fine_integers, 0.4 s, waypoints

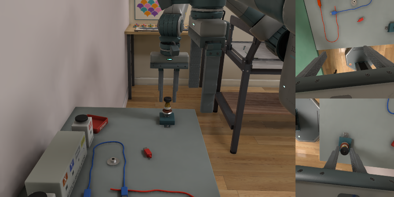R 527 -112 95, 0 0 -100, 100 -8 0, 36. L 495 223 253, 0 0 -100, 0 -100 0, 128. Camera 631 774 483, -3 -91 -40, -100 3 1
52750,-11179,9479,-23023,-21351,-48,3641,49503,22338,25309,31414,1,-37,12800

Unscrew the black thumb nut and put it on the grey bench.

52727,-11239,9508,-14171,-28006,-1,1641,49490,22353,25316,31419,2,-17,12800
